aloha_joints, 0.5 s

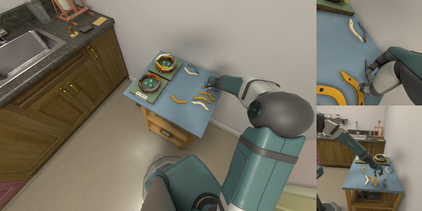R joints -47 45 91 7 -5, 492 488 64, 4 -4 -100, 63 78 0, 15, tips 15 26 125, 16 68 126, 6 44 74. Torso joints 608. Base. Head 62 63. Camera -30 229 740, 21 40 -89, 88 -47 0
[-0.827, 0.790, 1.588, 0.120, -0.085, 0.16, 0.015, 0.026, 0.125, 0.016, 0.068, 0.126, 0.006, 0.044, 0.074, 0.608, 0.000, 0.000, 0.000, 1.083, 1.100]

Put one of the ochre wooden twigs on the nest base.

[-0.824, 0.857, 1.582, 0.051, -0.079, 0.16, 0.015, 0.026, 0.125, 0.015, 0.068, 0.126, 0.006, 0.044, 0.074, 0.608, 0.000, 0.000, 0.000, 1.083, 1.099]
